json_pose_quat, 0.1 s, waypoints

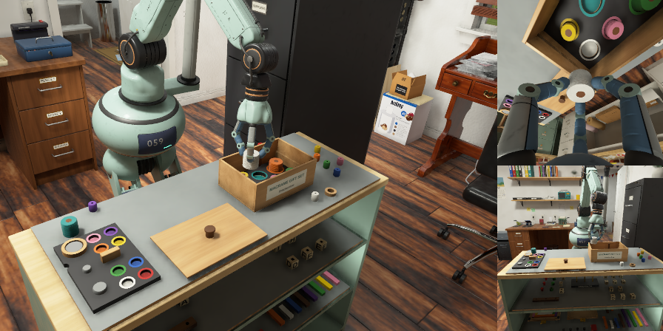R 509 62 962, 13 -12 -98, 95 30 9, 39, tips 0 -27 146, 24 14 146, -24 14 146. Base. Camera 1260 -538 1506, -67 53 -52, 59 81 6
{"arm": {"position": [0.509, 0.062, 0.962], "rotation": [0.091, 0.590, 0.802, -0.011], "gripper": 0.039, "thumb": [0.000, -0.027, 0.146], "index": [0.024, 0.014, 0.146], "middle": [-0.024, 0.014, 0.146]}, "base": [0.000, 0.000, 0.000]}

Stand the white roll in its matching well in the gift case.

{"arm": {"position": [0.514, 0.085, 0.928], "rotation": [0.087, 0.582, 0.808, -0.007], "gripper": 0.025, "thumb": [0.000, -0.018, 0.143], "index": [0.013, 0.006, 0.142], "middle": [-0.013, 0.008, 0.142]}}
